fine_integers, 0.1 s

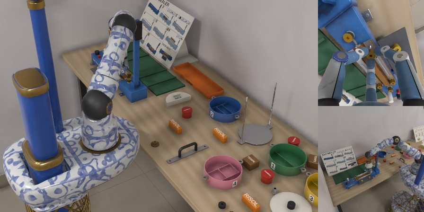R 373 462 92, -1 -1 -100, -50 86 -1, 14, tips 0 -14 146, 13 7 146, -14 8 146. Base. Camera -443 -1284 1245, 42 70 -58, 86 -51 0
37313,46172,9240,8171,-30247,136,1413,0,-1432,14642,1318,731,14617,-1370,786,14590,0,0,0

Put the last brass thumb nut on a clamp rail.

37311,46104,8958,8171,-30287,84,43,0,-732,14292,618,281,14317,-620,236,14190,11,-23,-1
